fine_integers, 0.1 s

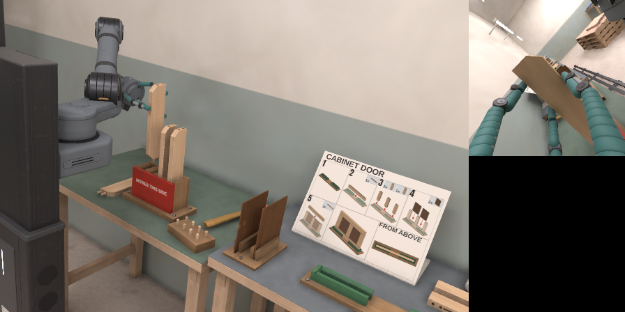R 429 33 1098, -6 -100 -7, -100 6 -7, 84. Base. Camera -655 -1073 1503, 77 54 -34, 60 -79 12
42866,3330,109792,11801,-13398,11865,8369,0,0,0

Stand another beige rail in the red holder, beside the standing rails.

43465,2285,109092,12175,-12293,12129,5992,2,-24,0
